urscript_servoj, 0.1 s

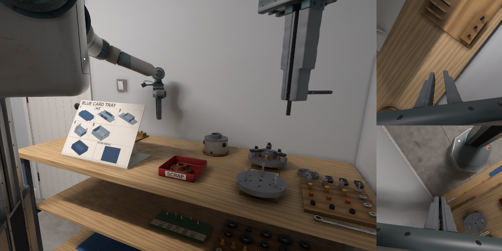R joints 114 71 -104 132 -78 91 -123, 426 -357 371, 0 0 -100, -6 100 0, 4. L joints 82 84 -103 86 91 -69 0, 468 679 153, 0 -1 -100, 4 100 -1, 22. Torso joints 897. Base. Camera 167 -599 390, 35 91 -21, 93 -36 1
servoj([1.9980, 1.2376, -1.8198, 2.3051, -1.3655, 1.5969, -2.1532]) # right
rq_move(246) # right
servoj([1.4334, 1.4593, -1.8010, 1.5042, 1.5858, -1.1961, 0.0012]) # left
rq_move(211) # left
set_torso([0.897])
set_base([0.000, 0.000, 0.0000])

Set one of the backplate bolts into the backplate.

rq_move(255) # right
servoj([1.3886, 1.5395, -1.8003, 1.4165, 1.6336, -1.1607, 0.0895]) # left
set_base([0.000, 0.000, -0.0003])
